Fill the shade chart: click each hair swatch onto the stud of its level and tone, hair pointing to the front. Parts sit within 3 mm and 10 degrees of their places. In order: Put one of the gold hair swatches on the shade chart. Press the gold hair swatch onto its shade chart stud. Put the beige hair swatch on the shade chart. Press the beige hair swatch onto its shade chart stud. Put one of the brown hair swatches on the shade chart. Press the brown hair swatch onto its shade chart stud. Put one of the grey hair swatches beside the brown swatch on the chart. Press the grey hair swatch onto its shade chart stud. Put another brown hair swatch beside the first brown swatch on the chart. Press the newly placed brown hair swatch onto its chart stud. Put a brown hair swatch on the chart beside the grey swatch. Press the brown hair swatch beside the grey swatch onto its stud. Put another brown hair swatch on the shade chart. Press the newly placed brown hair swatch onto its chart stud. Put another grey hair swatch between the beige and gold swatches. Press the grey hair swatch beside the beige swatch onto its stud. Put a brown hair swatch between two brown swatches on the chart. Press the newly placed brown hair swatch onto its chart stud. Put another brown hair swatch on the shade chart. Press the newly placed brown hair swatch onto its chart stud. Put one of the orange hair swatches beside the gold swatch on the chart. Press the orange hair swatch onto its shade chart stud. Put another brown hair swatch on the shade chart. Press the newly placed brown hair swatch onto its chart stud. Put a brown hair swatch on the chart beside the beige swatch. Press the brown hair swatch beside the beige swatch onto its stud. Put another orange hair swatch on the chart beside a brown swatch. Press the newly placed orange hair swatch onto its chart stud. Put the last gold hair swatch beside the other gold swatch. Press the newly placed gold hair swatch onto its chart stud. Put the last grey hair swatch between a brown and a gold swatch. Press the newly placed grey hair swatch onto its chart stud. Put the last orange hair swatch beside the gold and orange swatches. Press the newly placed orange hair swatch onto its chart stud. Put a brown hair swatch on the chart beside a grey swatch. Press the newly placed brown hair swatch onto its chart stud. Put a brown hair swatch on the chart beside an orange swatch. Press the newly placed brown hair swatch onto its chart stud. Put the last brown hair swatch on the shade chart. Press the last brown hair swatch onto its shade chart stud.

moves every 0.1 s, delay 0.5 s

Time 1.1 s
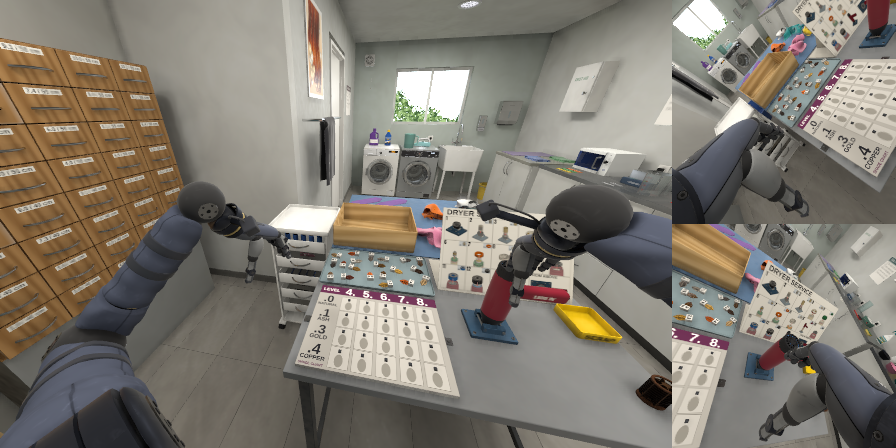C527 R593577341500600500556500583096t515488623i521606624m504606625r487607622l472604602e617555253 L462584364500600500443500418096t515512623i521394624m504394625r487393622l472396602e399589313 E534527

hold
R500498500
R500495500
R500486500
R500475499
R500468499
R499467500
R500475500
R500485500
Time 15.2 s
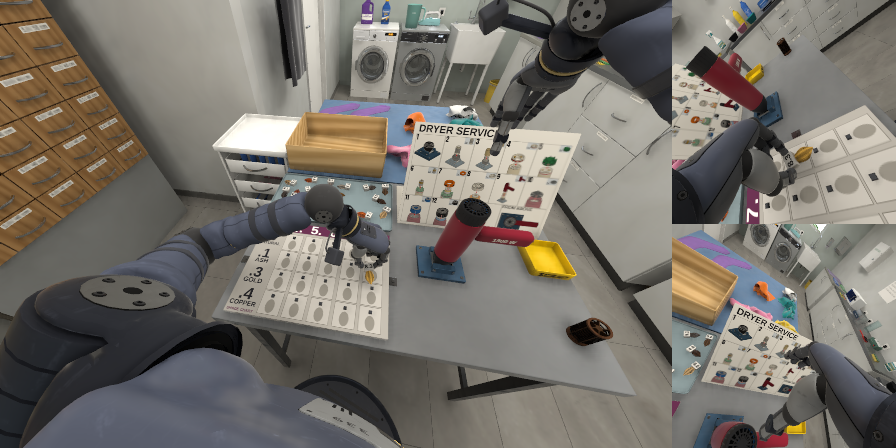C549 R580552354500600500546500589096t515488623i521606624m504606625r487607622l472604602e610538271 L524621325500600501400500500010t515471624i515437625m506456564r490459557l478459551e426601323 E527549

hold
L500500500500501500500
hold
hold
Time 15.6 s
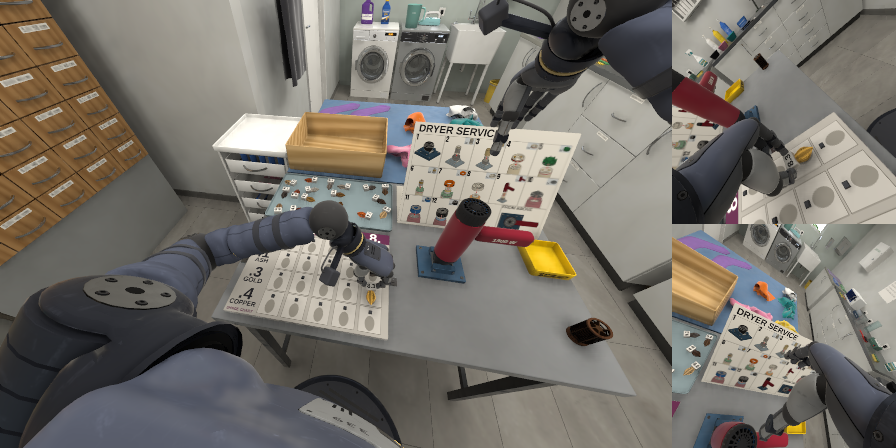C549 R580552354500600500546500589096t515488623i521606624m504606625r487607622l472604602e610538271 L525626314500600500401500516010t515471624i515437625m506455563r490457556l478458551e427604321 E527549

L502500503498502500500
L503500505497505500500
L504500505496506500500
L504501505496506499500
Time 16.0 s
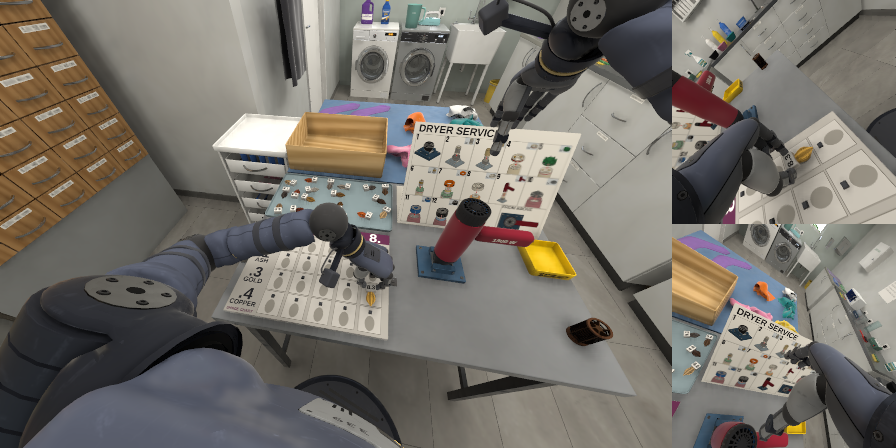C549 R580552354500600500546500589096t515488623i521606624m504606625r487607622l472604602e610538271 L525627314500600500401500517010t515471624i515437625m506455563r490457556l478458551e427604320 E527549

L502502503
L500503501
L500505500
L500506500t501491498i501508498
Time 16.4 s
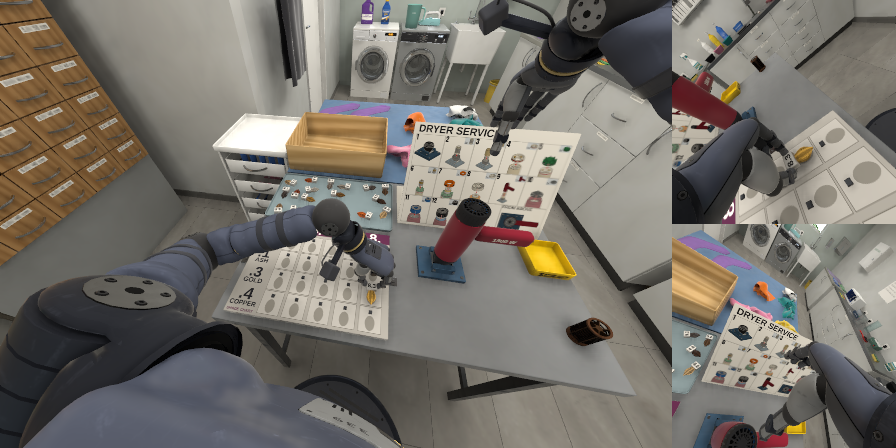C549 R580552354500600500546500589096t515488623i521606624m504606625r487607622l472604602e610538271 L526627315500600497402500521010t515471624i515437625m506455563r490457556l478458551e427604321 E527549

L500504500t500497499i500503499
L500503500t500501500i500499500
Lt500502500i500498500
Lt500503500i500496500
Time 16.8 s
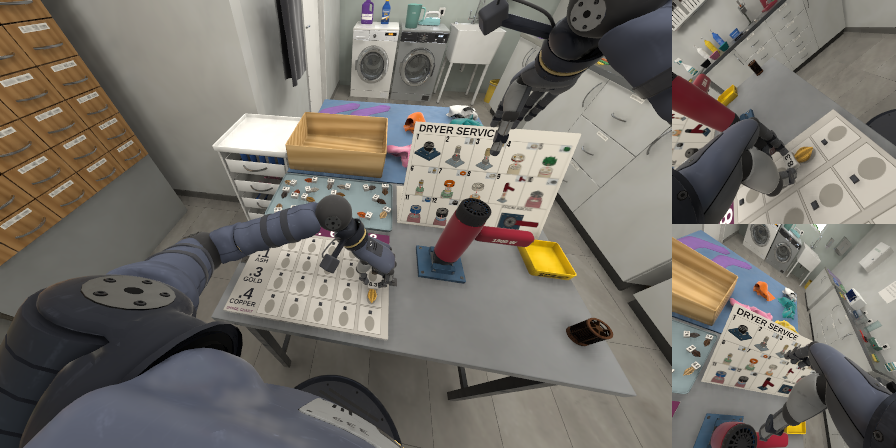C549 R580552354500600500546500589096t515488623i521606624m504606625r487607622l472604602e610538271 L527628316500600494403502525010t515471624i515437625m506455563r490457556l478458551e429604322 E527549

L500500500t500504500i500496500
L500498500
L500493500i500497500m500501505r500502504l501502502
L500488500m500500506l500501503
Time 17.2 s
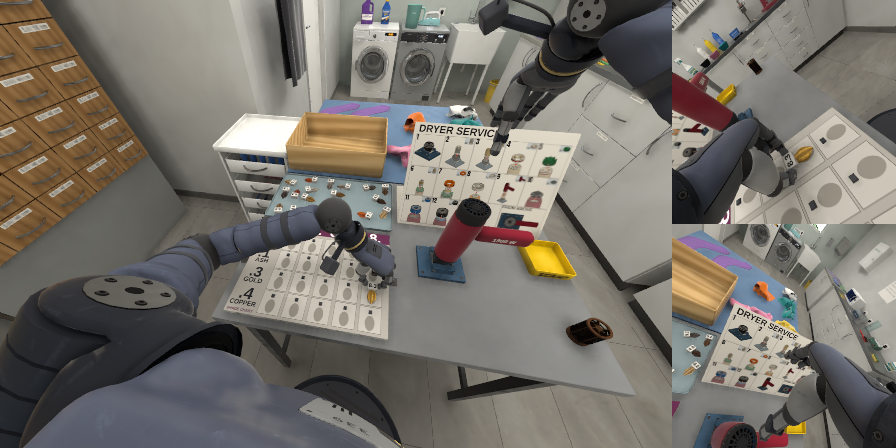C549 R580552354500600500546500589096t515488623i521606624m504606625r487607622l472604602e610538271 L527630316500600494403502525012t515473624i515436625m506455563r490457556l478458551e428605321 E527549

L501487499m500500507r500502507l501502506
L503490498501499499500m500500506r500500504l500501505
L507494497502496497500m500501505r500500502l500501502
L510498496502494496500r500500502l500500502
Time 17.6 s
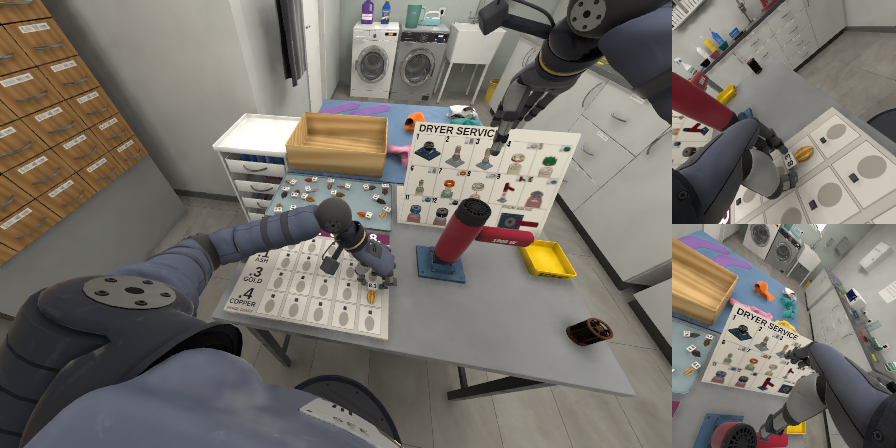C549 R580552354500600500546500589096t515488623i521606624m504606625r487607622l472604602e610538271 L526630316500600494403502525018t515476624i515432625m506455563r490457556l478458551e428605321 E527549

L510501495502494496500
L508504496502495497500r500500502
L504507498r500500502l500500501
L501509499
